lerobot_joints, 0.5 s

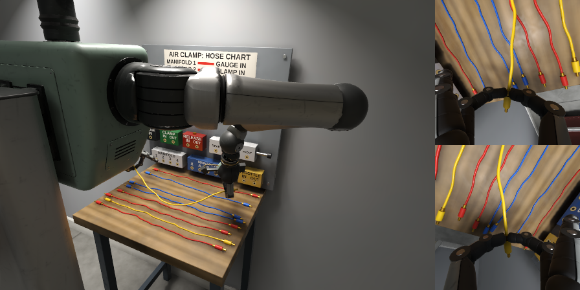R joints 87 63 -111 132 -58 -26 116, 418 -228 118, 26 14 -96, 78 56 29, 1, tips 0 -12 129, 23 96 135, 0 7 131, -23 96 135. L joints 85 57 -109 126 -60 -25 124, 430 215 99, 21 -12 -97, -85 47 -24, 1, tips 0 11 129, 23 -95 136, 0 -8 131, -23 -95 136. Torso joints 865. Base. Camera -295 -495 604, 85 37 -37, 41 -91 3
{"right_j1.pos": 87.5, "right_j2.pos": 62.9, "right_j3.pos": -110.8, "right_j4.pos": 132.0, "right_j5.pos": -58.4, "right_j6.pos": -26.3, "right_j7.pos": 116.3, "right_grip.pos": 1, "right_thumb_x.pos": 0.0, "right_thumb_y.pos": -11.6, "right_thumb_z.pos": 129.1, "right_index_x.pos": 23.0, "right_index_y.pos": 96.2, "right_index_z.pos": 134.7, "right_middle_x.pos": 0.0, "right_middle_y.pos": 7.2, "right_middle_z.pos": 131.1, "right_ring_x.pos": -23.0, "right_ring_y.pos": 96.2, "right_ring_z.pos": 134.7, "left_j1.pos": 84.8, "left_j2.pos": 56.7, "left_j3.pos": -109.3, "left_j4.pos": 126.3, "left_j5.pos": -60.2, "left_j6.pos": -24.7, "left_j7.pos": 124.1, "left_grip.pos": 1, "left_thumb_x.pos": 0.0, "left_thumb_y.pos": 11.3, "left_thumb_z.pos": 128.7, "left_index_x.pos": 23.0, "left_index_y.pos": -94.5, "left_index_z.pos": 135.8, "left_middle_x.pos": 0.0, "left_middle_y.pos": -7.7, "left_middle_z.pos": 130.7, "left_ring_x.pos": -23.0, "left_ring_y.pos": -94.5, "left_ring_z.pos": 135.8, "t1.pos": 865.1, "forward.pos": 0.0, "left.pos": 0.0, "turn_left.pos": 0.0}

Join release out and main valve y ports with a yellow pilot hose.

{"right_j1.pos": 86.4, "right_j2.pos": 56.0, "right_j3.pos": -111.0, "right_j4.pos": 122.9, "right_j5.pos": -49.3, "right_j6.pos": -19.0, "right_j7.pos": 82.4, "right_grip.pos": 0, "right_thumb_x.pos": 0.0, "right_thumb_y.pos": -8.3, "right_thumb_z.pos": 127.6, "right_index_x.pos": 23.0, "right_index_y.pos": 99.0, "right_index_z.pos": 132.2, "right_middle_x.pos": 0.0, "right_middle_y.pos": 1.2, "right_middle_z.pos": 127.8, "right_ring_x.pos": -23.0, "right_ring_y.pos": 99.0, "right_ring_z.pos": 132.2, "left_j1.pos": 90.1, "left_j2.pos": 57.8, "left_j3.pos": -107.7, "left_j4.pos": 131.7, "left_j5.pos": -59.6, "left_j6.pos": -17.5, "left_j7.pos": 103.8, "left_grip.pos": 0, "left_thumb_x.pos": 0.0, "left_thumb_y.pos": 7.9, "left_thumb_z.pos": 127.0, "left_index_x.pos": 23.0, "left_index_y.pos": -96.7, "left_index_z.pos": 134.5, "left_middle_x.pos": 0.0, "left_middle_y.pos": -1.7, "left_middle_z.pos": 127.3, "left_ring_x.pos": -23.0, "left_ring_y.pos": -96.7, "left_ring_z.pos": 134.5, "t1.pos": 864.1, "forward.pos": 0.1, "left.pos": 0.0, "turn_left.pos": 0.0}
